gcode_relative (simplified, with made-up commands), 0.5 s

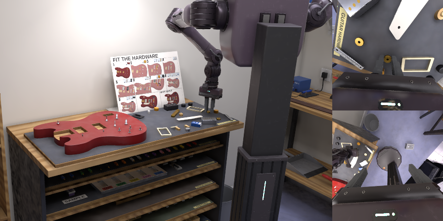R 306 -193 438, 0 1 -100, -51 -86 -1, 110. L 448 39 39, 0 0 -100, 70 72 0, 20. Base. Camera -1466 696 714, 92 -21 -32, -20 -98 5

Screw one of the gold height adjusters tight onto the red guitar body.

T1 G91 G1 X0.0 Y-0.4 Z0.0
T2 G91 G1 X-16.5 Y52.7 Z74.6 A-0.2 B-0.2 C9.2 S0.0
